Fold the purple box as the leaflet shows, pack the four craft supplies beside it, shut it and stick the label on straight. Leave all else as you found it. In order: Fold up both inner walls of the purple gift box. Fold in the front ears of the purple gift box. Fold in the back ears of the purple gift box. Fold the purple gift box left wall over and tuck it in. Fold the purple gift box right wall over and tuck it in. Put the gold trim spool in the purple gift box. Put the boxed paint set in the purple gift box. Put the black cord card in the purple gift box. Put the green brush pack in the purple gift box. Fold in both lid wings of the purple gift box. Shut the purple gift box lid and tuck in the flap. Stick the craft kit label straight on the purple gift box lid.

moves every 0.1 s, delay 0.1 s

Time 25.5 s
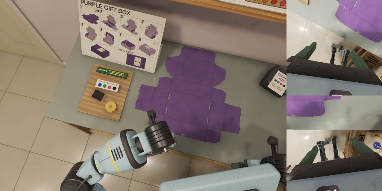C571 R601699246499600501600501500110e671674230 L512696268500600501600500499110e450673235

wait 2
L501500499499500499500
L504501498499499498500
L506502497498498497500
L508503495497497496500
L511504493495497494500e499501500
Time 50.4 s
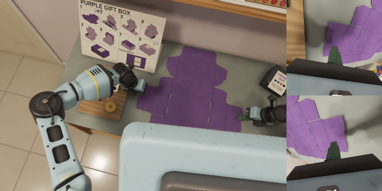C571 R616731301461592510589540478000e657655226 L502730331539592490589460478000e424655290

R476473507 L525474494
R476479506 L524479494
R480486505 L520485495
R485491504 L516491496
R491496502 L508496498
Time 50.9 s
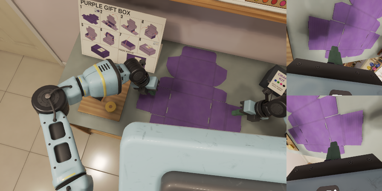C571 R603718304461592510589540478000e655651230 L515717327539591490589459478000e429649294

L503499499
hold
hold
R513506497498500495500e500495500 L488507504502500506500
R526512495497500489500e500492501 L476513507503500512500
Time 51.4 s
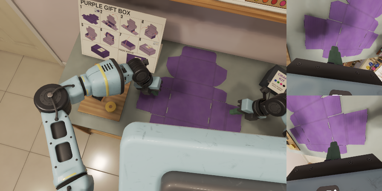C571 R601717304462592510589540478000e654650231 L516717327538592490589460478000e431649294

R533515493496500485500 L470515508504500515500
R536517492496500483500 L468517509504500517500e503493502
R538516492496500482500 L467516510504500517500e505493503
R537518492496500483500 L468518509504501517500e505497502
R532526493496500485500 L472526508504501514500e507504502
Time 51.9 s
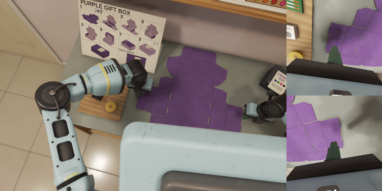C571 R620726300490599503597510476000e654647232 L499726332510599497597490476000e432646295

R526533494497500488500 L477534506503500511500
R514534496498500493500 L486534503502500507500
R505528499 L495528501
R501520500 L500520499
R500513500 L500513499
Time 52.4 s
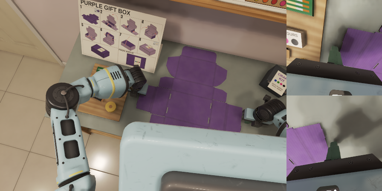C571 R629742298504600499597495476000e652653234 L491742334496600501597504475000e436651296

R500506500 L500506500
hold
hold
R494503501 L504503499
R489503502 L509503498
R486503503 L512503497
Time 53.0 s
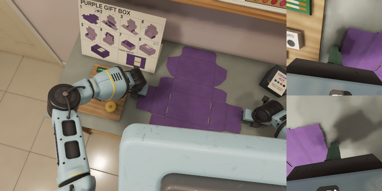C571 R629744298505600499597495475000e651654235 L491743334496600502597505475000e437653296

R488503503 L512503497
hold
hold
hold
R495502501 L505502499
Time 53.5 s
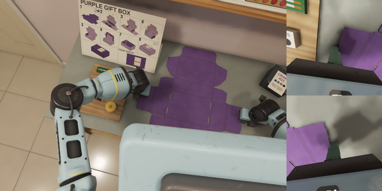C571 R626744299506600499597494475000e650655236 L494743333495600502597505476000e439653297

R494501501 L506501499
R495498501 L505498499
R495493501e501493501 L505493499e501493501
R494485502 L506485498
R492479502 L508479498
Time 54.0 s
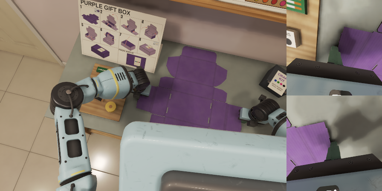C571 R626742299506600499597494475000e650654236 L495741333495600502597506476000e439652297

R487475503 L513475497
R487476503 L514475497
R499490500 L502489500
R513508496 L487508503
R515521496 L484521503
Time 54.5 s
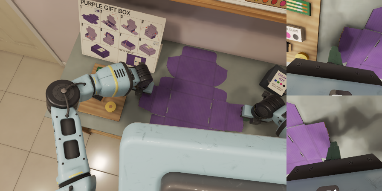C571 R624733300505600499597495476000e651649236 L496733333495600501597505475000e438647297

R509525498e499510500 L490525502e500510499
R501521499e496507503 L498521500
R496513501501500501500 L504513499500500499500
R493505502501500504500 L508505499499500496500
R492500502502500509500 L508500498497500491500
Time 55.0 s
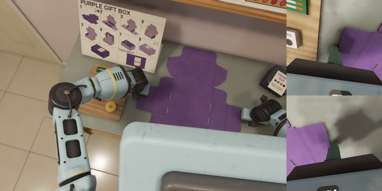C571 R626743299503600499597497476000e650653236 L494743333497600501597503475000e438652297

R492492501504500515500 L507492498496500485500
R489485502505500521500 L510484496495500480500
R485482504506500523500 L515481495494500477500
R481482505506500523500 L519482495494500477500
R474480506505499517500 L524481494496500483500
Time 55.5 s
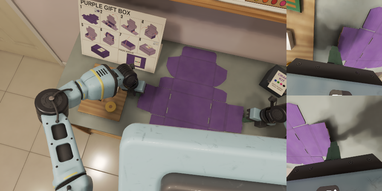C571 R624737300473596507593528476000e656656227 L497736332528596493593471477000e428654292

R470478508503499510500e501495502 L529478493498500490500
R470475508 L529474493e506489505
R472470507 L527470494e509484507
R473472507 L527472493
R475479506 L524479493
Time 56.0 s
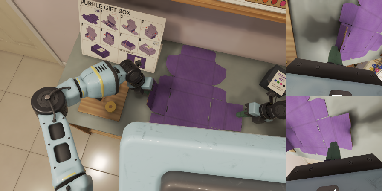C571 R610723303461591510589540478000e657652227 L511722329539592490589460477000e427651292

R479484506 L520484496
R484491504 L516491497
R492496502 L509496498
hold
R500500500
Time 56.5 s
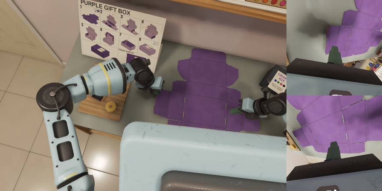C571 R602717305461591510589541478000e654650231 L519716327539591490589460477000e432648295

hold
R502501500 L499501499500500501500
R513504499499500497500 L496505499501499506500
R527507498498499493500 L492509498502498511500
R541510497497498489500 L491510498503497514500
R550512496497497486500e502494497 L490510498503497515500
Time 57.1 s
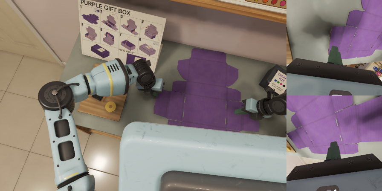C571 R610719305467594508592534478000e655649231 L516719326529595493593470479000e434647296

R554513495497497485500e502493498 L490511498503498514500
R554513495497497485500e501496498 L490512498504498514500e516492506
R554513495497497485500e501499499 L490516497503498514500
R553514496497497486500e499500501 L492517499503498513500
R544524496497498488500 L495522498502498510500
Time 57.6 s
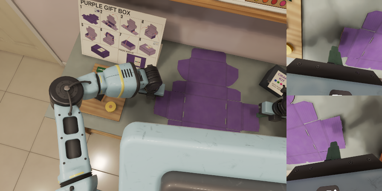C571 R639726303494600502598506482000e656647230 L511726325503600499598497482000e442644299

R531532498498499491500 L499523498501499505500
R515533498 L501523499
R503527500 L503520500
R497519501 L506513499
R493512501 L508507498
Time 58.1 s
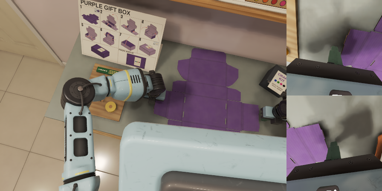C571 R650742302504600499599496483000e653654232 L511738325496600501599504484000e448649300

R491505501 L510502499
R490501501 L509501498
R490498500 L503500499
R489496499 L497500500500501500500
R484495497500501500500 L491500500
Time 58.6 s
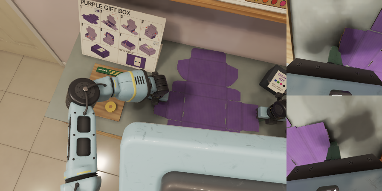C571 R646743302504600499598496483000e652655233 L514739324496600501599504484000e452651300

R479495495500502500500e502492500 L485500501500502500500
R474495494500502501500 L481501502e485495498
R471495493500502501500 L479501502500502499500
R470495492500503501500 L478499502500503499500
R470496491 L477500502500503500500
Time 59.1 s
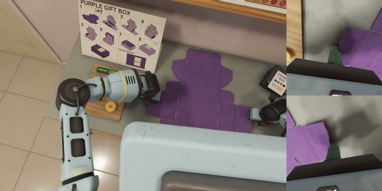C571 R634740299505600499598495480000e653652233 L504739325496600501598505480000e445649299

R472495493500502501500 L480500502499503500500
R476495495500502500500 L483500502
R482498496 L488500501500501499500
R488500497500501501500 L493501500
R493500499 L498501500500501500500
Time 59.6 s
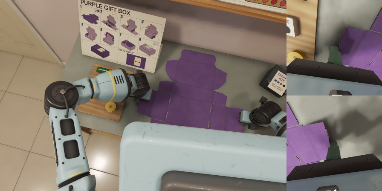C571 R623738295505600499597495477000e653651233 L495739326496600501597504477000e436649296

hold
L501500499
hold
hold
R496500501503500512500 L505498498497500488500
R493499502506500524500e514507477 L509495497494499476500e470506486
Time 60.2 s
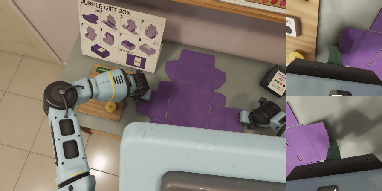C571 R622738295503600499597497477000e652651234 L495739326497600501597503476000e435648296

R490496502507500528500 L512493496493500472500e469509484
R487492503506500526500 L514491497493500474500e475511485
R485486504504500518500 L515485496495500482500e485506491
R483476506503500509500 L516477497498500491500
R479471506 L520472496500500496500
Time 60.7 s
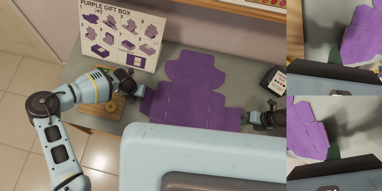C571 R617733297462592509590539478000e659655223 L501732325538592491589461478000e422652289

R476470506500500501500 L523470495
R475474506 L525473494
R476479506 L525479495
R479485505 L521485496e512491507
R484490504 L516491496
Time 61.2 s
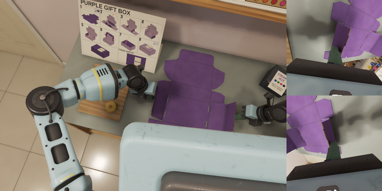C571 R604719300461592509589540479000e658651226 L514718322540591491589459478000e426648292

R491496502 L508496498
L503499499
hold
hold
R509508498e502500496 L489506503
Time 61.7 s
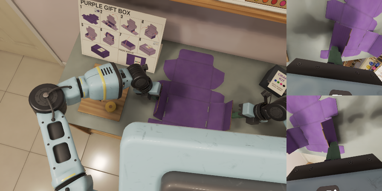C571 R601717300461591509589540479000e656650228 L517716321540591491589459478000e428646293

R519517495e505503491 L477513506
R527521493500500498500 L469518508500500501500
R532521492499500496500 L466520508500500503500
R536519492499500494500 L463519509501500505500
R535516491498500493500 L463517508502500507500
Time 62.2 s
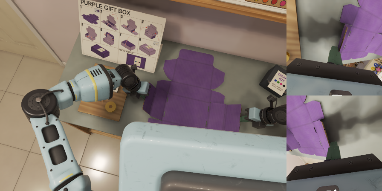C571 R614726297464593509590537478000e659652224 L502724325537592491590462478000e422649290

R521498490497500489500 L471504505503500510500e494491497
R505479488497500486500 L482489497503500513500
R487476481498500486500e502477500 L496480483504500514500
R474485472498500487500 L506481469505500514500
R467494467499500489500 L513489459505500511500
